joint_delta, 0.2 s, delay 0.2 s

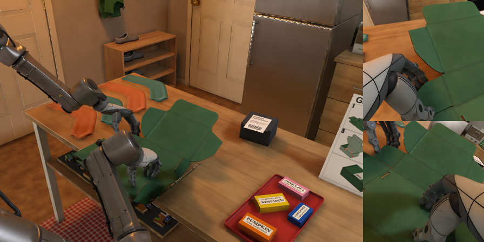R joints 34 23 -50 112 13 -85 63, 604 -27 20, 0 15 -99, 100 9 1, 51, tips 13 17 134, 25 84 135, 7 84 135, -11 85 131. L joints 84 53 -123 85 14 1 139, 726 165 33, -14 -51 -85, -99 6 12, 51, tips 13 -17 134, 25 -84 135, 6 -84 135, -11 -86 131. Torso joints 736. Base. Camera 65 -634 700, 67 55 -50, 65 -76 3

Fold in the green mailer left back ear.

R498500501492510504498505t500500500i500500500m499510503 L372564671538482534459501t500500500i499499500m500500500r500500500 B500500500
